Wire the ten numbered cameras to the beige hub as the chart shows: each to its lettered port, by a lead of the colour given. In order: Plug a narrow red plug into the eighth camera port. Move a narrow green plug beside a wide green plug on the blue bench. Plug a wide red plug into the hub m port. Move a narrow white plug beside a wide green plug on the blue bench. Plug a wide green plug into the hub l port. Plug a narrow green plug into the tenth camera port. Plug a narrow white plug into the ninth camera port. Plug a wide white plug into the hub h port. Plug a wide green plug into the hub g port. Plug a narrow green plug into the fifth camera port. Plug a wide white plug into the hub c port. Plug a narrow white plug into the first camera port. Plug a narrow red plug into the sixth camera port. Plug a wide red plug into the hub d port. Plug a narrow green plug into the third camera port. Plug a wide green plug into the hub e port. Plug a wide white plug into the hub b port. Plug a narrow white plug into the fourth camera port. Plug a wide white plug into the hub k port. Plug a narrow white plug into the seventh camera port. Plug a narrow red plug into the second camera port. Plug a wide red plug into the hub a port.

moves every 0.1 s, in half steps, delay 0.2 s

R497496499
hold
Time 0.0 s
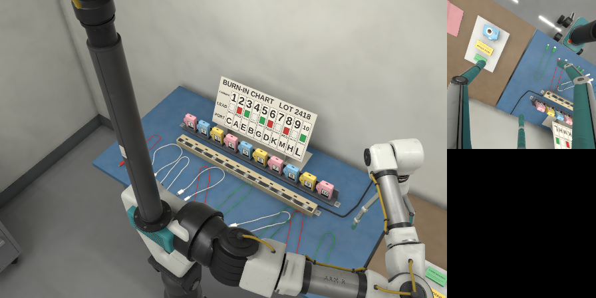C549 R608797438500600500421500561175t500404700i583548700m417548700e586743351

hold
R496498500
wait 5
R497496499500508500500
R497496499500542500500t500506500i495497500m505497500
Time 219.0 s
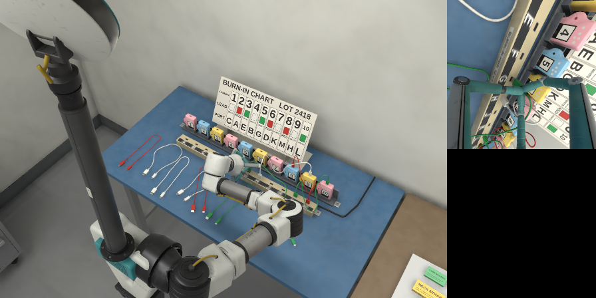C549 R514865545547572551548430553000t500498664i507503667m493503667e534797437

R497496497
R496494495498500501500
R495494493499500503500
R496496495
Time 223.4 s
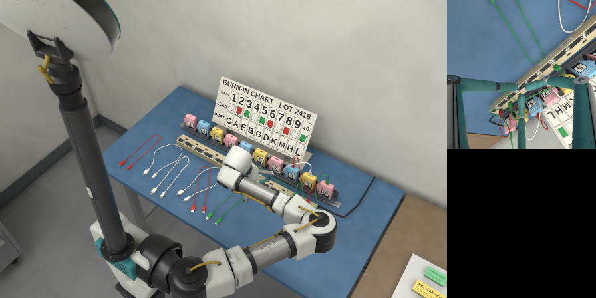C549 R520852503520595522524474593017t500485667i513508667m487508667e554775410

R556506429464472507500
R556510429464474507500e509486470
R557514431464472507500e507488475
R558518433465472509500e504492485
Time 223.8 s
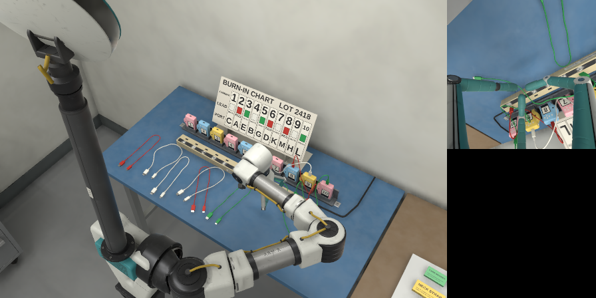C549 R531854489513599503508496600017t500485667i513508667m487508667e557772403

R558526433464472507500
R555532436464472507500
R551542443464472507500
R546552449466474508500
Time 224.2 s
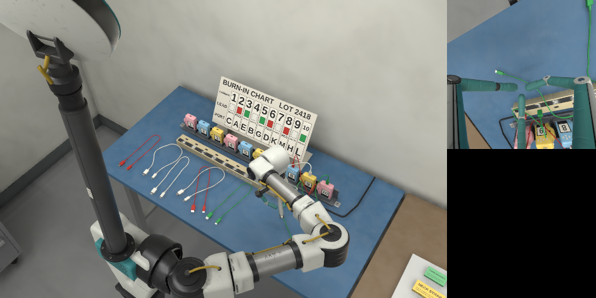C549 R540858477509599486492515599017t500485667i513508667m487508667e557772400

R534560463474480505500
R520558476484488503500
R507540486
R502516495497498499500
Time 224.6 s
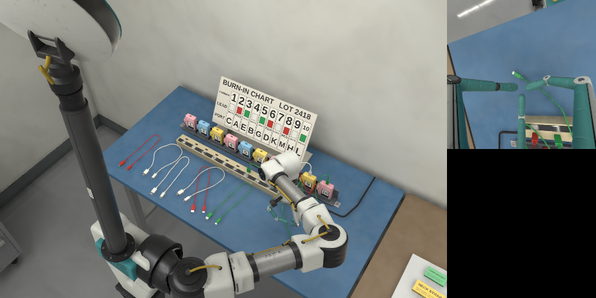C549 R548867468508595469477532592017t500485667i513508667m487508667e557776403

hold
hold
hold
Rt500502502
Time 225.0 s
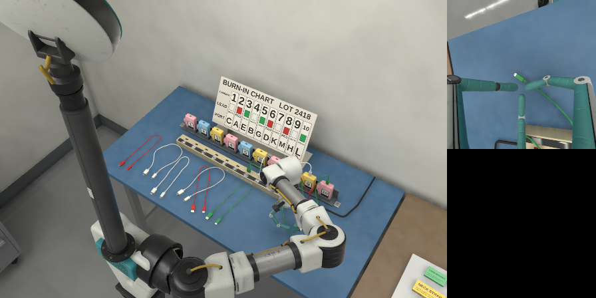C549 R549871467508594467476534591017t500485667i513508667m487508667e556777403

hold
Rt500493503
Rt500492504
Rt500492503
Rt500492503
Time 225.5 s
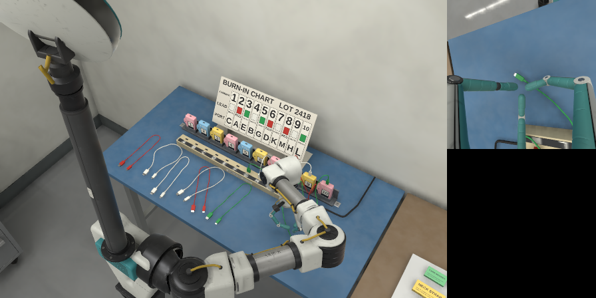C549 R549871467509594467476534591020t500479672i513508667m487508667e556777403

Rt500492503
Rt500492503
Rt500491502
Rt500492502
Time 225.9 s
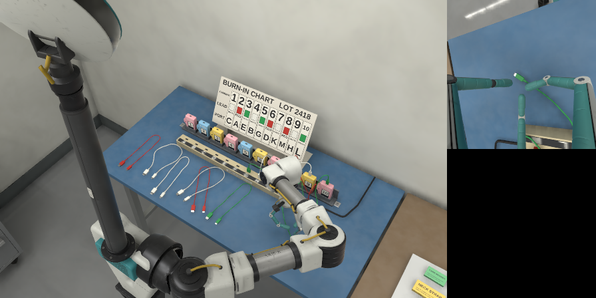C549 R549871467509594467476534591027t500469676i513508667m487508667e556777403

Rt500494502
Rt500497502
Rt500497502
R497504497t500497502
R498538486500498500500t500497502
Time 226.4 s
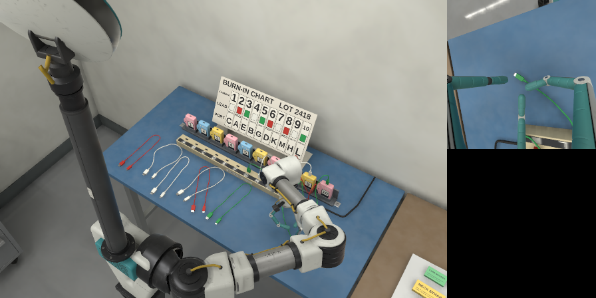C549 R549871467509594467476534591033t500461679i513508667m487508667e556777403

R498570475499496498500t500497502e501530487
R498572475t500497502e499528494
R498548486502498499500t500497502
Rt500497502
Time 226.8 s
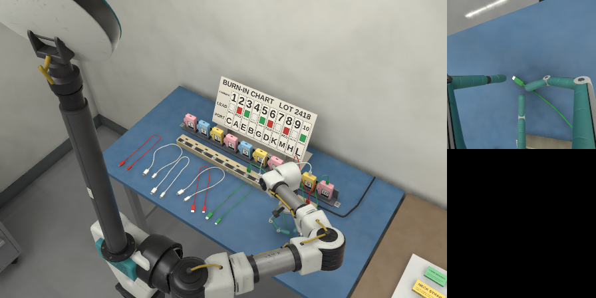C549 R549880463509594467474535590036t500457681i513508667m487508667e556781402

R497506499t500496502
Rt500496502
Rt500496502
Rt500496502
